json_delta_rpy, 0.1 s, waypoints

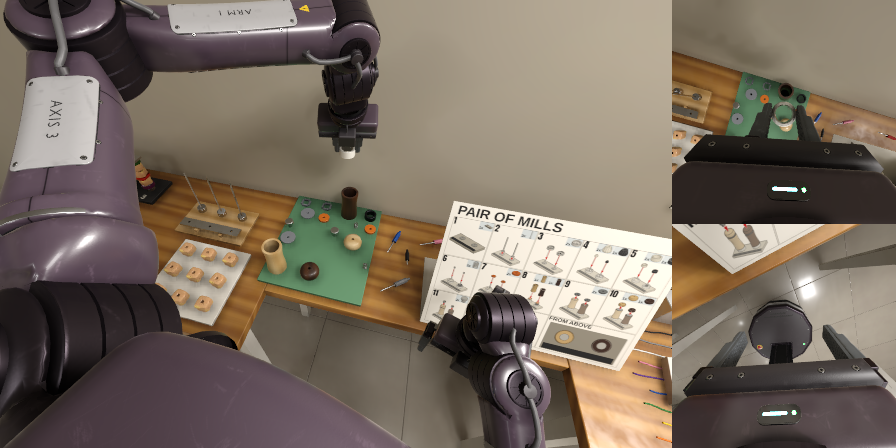R 370 -57 90, 0 0 -100, 0 -100 0, 110. L 592 323 304, 40 22 -89, 50 -87 1, 34. Base. Head 33 49. Camera 120 44 676, 54 36 -76, 55 -84 0

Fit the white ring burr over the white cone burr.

{"right": {"position": {"x": 0.7, "y": 0.4, "z": 0.2}, "rotation": {"roll": 0.1, "pitch": -0.1, "yaw": 0.0}}, "left": {"position": {"x": -14.4, "y": -8.0, "z": 20.6}, "rotation": {"roll": 0.2, "pitch": 0.5, "yaw": -0.3}, "grip": 0.27}, "base": {"forward": 0.0, "left": -0.1, "turn_left": 0.0}, "head": {"pan": -0.5, "tilt": 0.1}}
